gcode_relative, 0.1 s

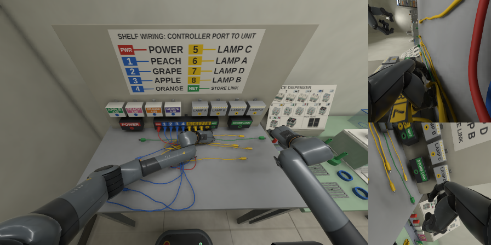R 480 -465 141, 26 -53 -81, 96 22 17, 16, tips 17 24 107, 26 68 109, 6 44 75, -13 41 67. L 628 -152 8, 76 -14 -64, 13 99 -7, 12, tips 17 -26 107, 26 -66 109, 6 -44 75, -13 -40 67. Base. Camera 131 -2 617, 71 -2 -70, -3 -100 0

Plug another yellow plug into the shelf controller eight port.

T1 G91 G1 X0.0 Y0.0 Z0.0 A0.0 B0.0 C0.0 S15.7
T2 G91 G1 X0.0 Y0.0 Z0.0 A0.0 B0.0 C0.0 S6.3
T2 M100 (thumb) 0.1 -4.7 0.0
T2 M100 (index) -0.1 5.1 -0.1
